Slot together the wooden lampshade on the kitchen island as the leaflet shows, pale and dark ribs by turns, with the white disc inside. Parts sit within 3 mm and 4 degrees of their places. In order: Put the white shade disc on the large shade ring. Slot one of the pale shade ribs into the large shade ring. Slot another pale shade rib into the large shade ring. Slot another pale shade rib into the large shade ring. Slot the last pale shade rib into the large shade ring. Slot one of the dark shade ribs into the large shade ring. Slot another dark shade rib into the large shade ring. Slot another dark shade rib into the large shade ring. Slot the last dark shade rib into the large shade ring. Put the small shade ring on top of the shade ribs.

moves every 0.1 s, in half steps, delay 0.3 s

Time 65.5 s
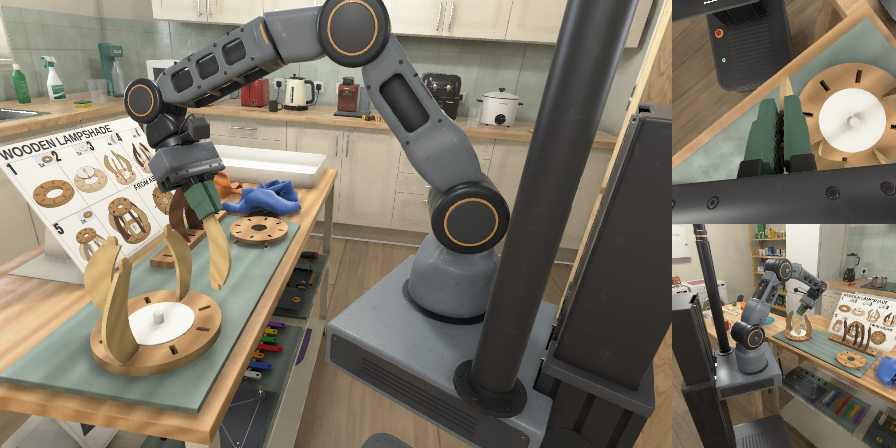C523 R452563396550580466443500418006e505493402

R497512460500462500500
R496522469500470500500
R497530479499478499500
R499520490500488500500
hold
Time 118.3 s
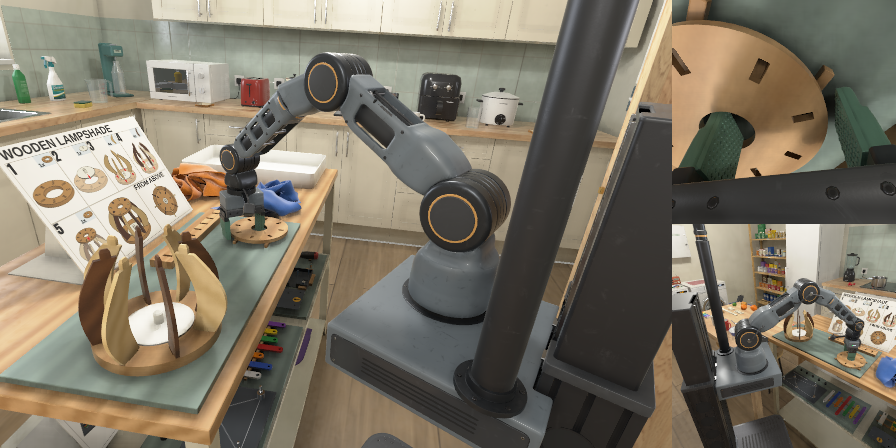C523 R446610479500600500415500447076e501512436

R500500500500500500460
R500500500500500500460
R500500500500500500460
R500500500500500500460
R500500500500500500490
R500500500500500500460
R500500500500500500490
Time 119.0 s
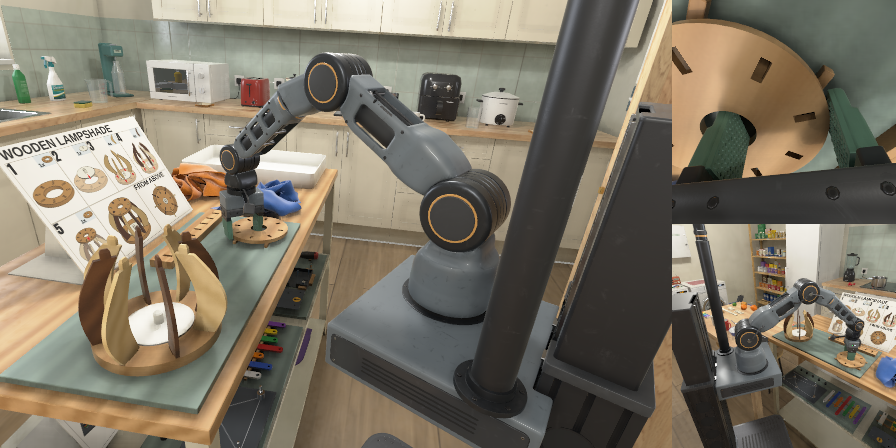C523 R446610479500600500415500447065e501512436

R500500500500500500490
R500500500500500500490
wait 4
R499468496
R498436489
R495414473
R490406458
R486408445
R483412432
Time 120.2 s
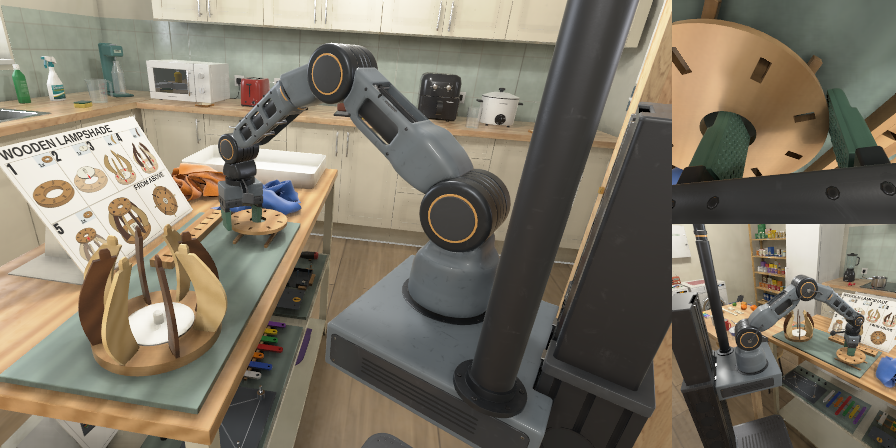C523 R445601477500600500415500447064e503509434

R481422421
R478430415
R477438411
R477444408
R476452404
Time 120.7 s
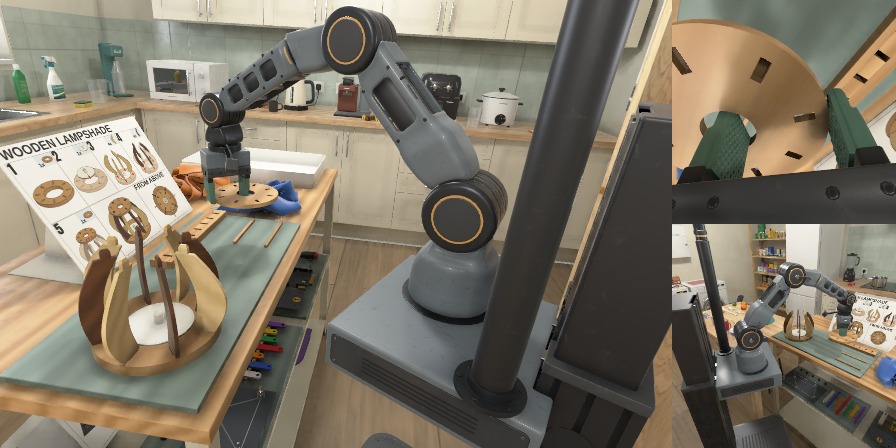C523 R441578459500600500415500447064e508496423

R476458398
R475466397
R473470398500500500500
R474476395
R475480394
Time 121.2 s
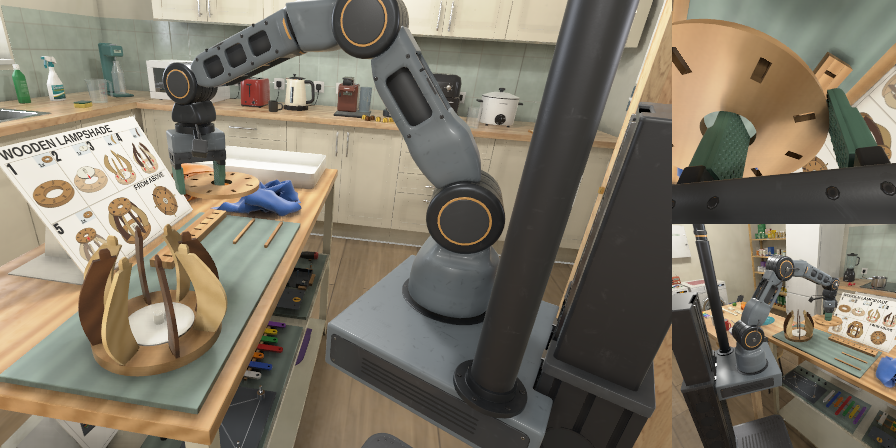C523 R435565433500600500415500447064e511490410

R474486392
R474492392
R474500395
R476508401500500500500
R478514415
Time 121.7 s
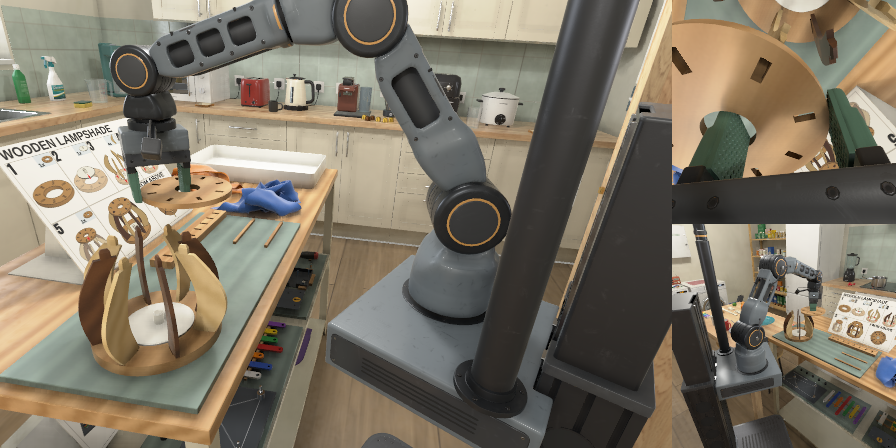C523 R428559405500600500415500447064e510489400

R483520430
R489526451
R493528471
R497520487
hold
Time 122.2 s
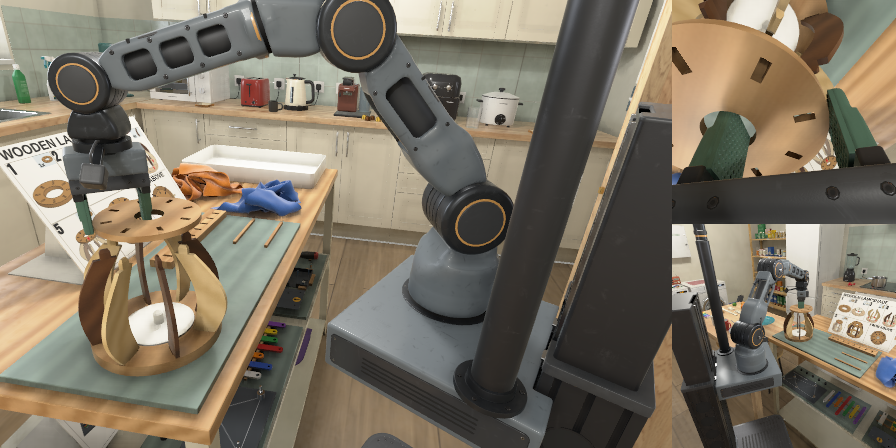C523 R422563381500600500415500447064e504493391

hold
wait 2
R504502502
R507506502500498500500
R507508502
R506510500
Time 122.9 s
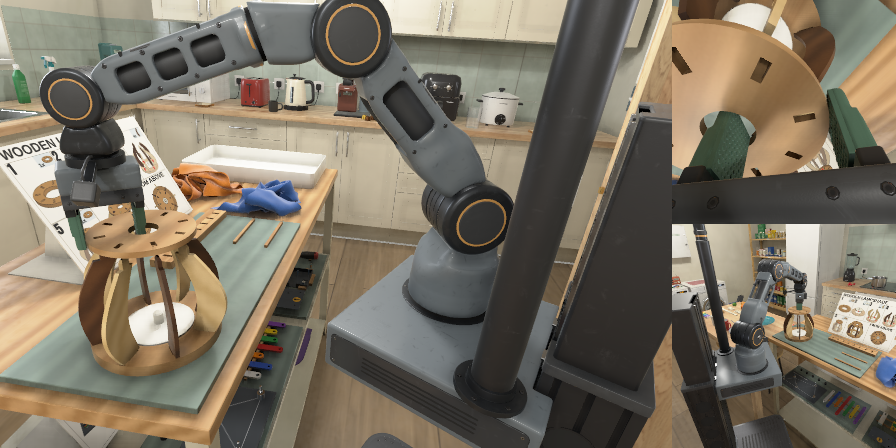C523 R421566379500600500415500447064e503495389

R501510499
R500510500
R500510500
R500510500
R500510500
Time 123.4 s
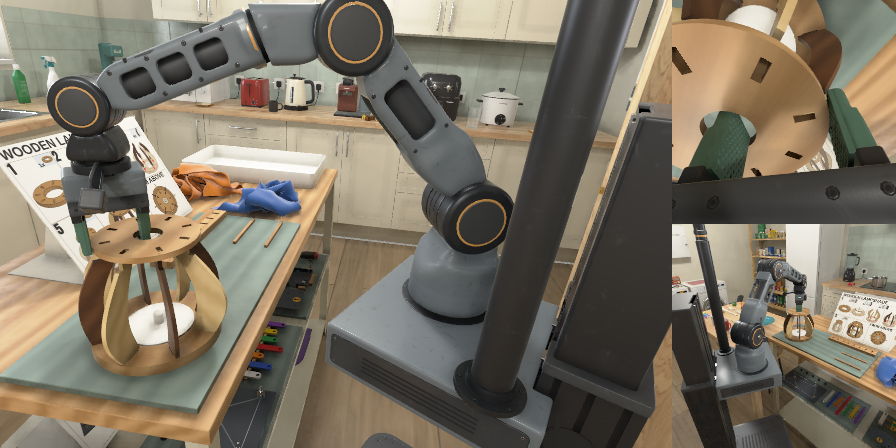C523 R423569379500600500415500447064e503495389

R501512501
R501512501
R500510500
R500510500
R500512500
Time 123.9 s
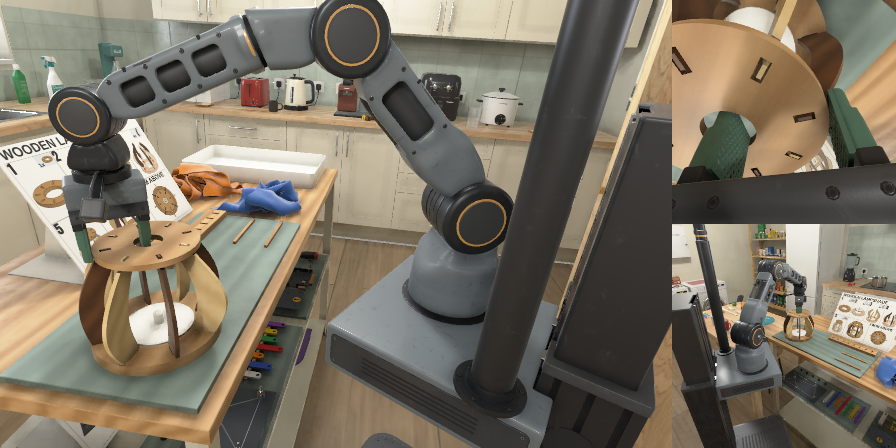C523 R422572379500600500415500447064e502495389

R501500501
hold
hold
R500500500
hold
